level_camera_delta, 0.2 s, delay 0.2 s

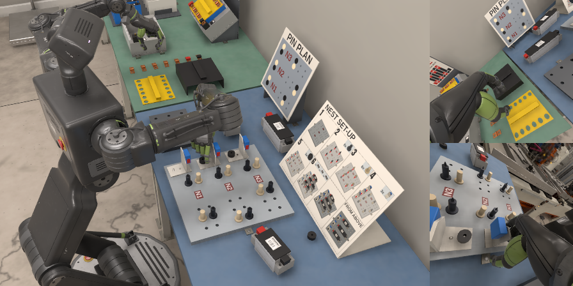R -25 1145 1154, 6 100 -1, -19 0 -98, 40, tips 15 8 124, 16 82 125, 6 44 74, -10 40 66, -22 39 60. L -261 954 1577, 1 100 -1, -97 0 -24, 34, tips 15 -23 124, 24 -72 125, 6 -71 125, -10 -40 66, -21 -39 59. Base. Camera 1174, 0 69 73, 100 0 0

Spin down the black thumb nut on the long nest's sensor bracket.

R476500525500500500502t499499500i499505500m500500500r500500500l500500500 L497501502500500500501t500500500i500500500m500500500r500500500l500500500 B500500500
